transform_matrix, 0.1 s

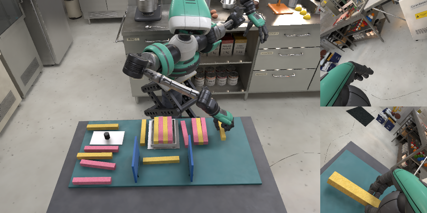R 560 -228 59, -3 -1 -100, 69 73 -2, 15, tips 15 31 124, 23 61 125, 6 61 125, -10 43 56, -22 42 51. L 337 312 250, 0 0 -100, -100 0 0, 96, tips 15 12 123, 21 -106 124, 4 -106 125, -13 -107 122, -28 -104 102. Base. Camera 1005 -956 933, -58 47 -66, 66 75 -5
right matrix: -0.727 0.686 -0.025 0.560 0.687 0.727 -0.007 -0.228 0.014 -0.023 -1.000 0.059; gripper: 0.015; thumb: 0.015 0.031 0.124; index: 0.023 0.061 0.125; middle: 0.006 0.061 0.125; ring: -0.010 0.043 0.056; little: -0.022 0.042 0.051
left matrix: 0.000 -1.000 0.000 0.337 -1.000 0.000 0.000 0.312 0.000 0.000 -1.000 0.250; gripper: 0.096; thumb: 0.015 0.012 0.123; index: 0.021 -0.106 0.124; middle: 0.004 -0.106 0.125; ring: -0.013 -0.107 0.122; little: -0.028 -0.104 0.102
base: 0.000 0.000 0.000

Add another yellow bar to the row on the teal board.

right matrix: -0.726 0.686 -0.037 0.561 0.687 0.727 -0.009 -0.228 0.021 -0.032 -0.999 0.046; gripper: 0.000; thumb: 0.016 0.040 0.122; index: 0.023 0.056 0.124; middle: 0.006 0.056 0.123; little: -0.021 0.042 0.051
left matrix: 0.000 -1.000 0.000 0.337 -1.000 0.000 0.000 0.312 0.000 0.000 -1.000 0.249
